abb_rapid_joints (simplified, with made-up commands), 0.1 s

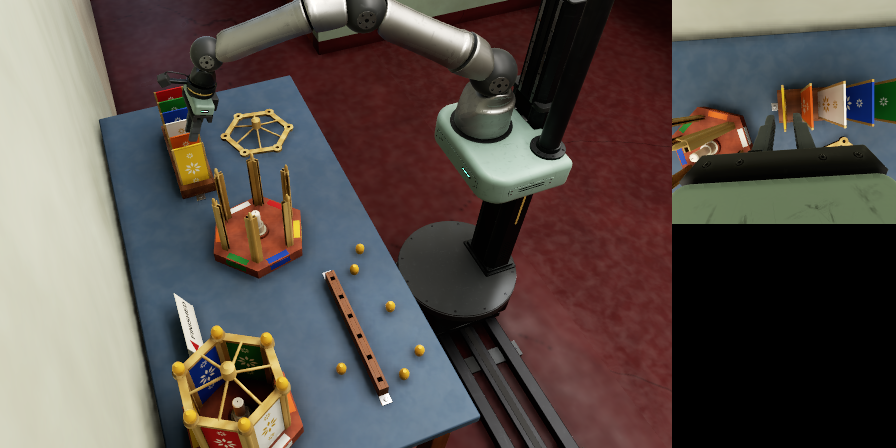R joints 15 54 1 55 3 52 -17, 776 -172 204, 33 -2 -94, 2 -100 2, 25. Torso joints 515. Camera 852 1023 1202, -23 -60 -76, -93 36 0
MoveAbsJ [14.9,54.1,1.4,55.1,3.3,51.7,-17.2], v10, fine, tool0;
g_MoveTo 25.5;
Set_torso [514.8];

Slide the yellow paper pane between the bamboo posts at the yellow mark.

MoveAbsJ [14.7,54.3,1.1,56.2,3.4,49.9,-16.2], v100, fine, tool0;
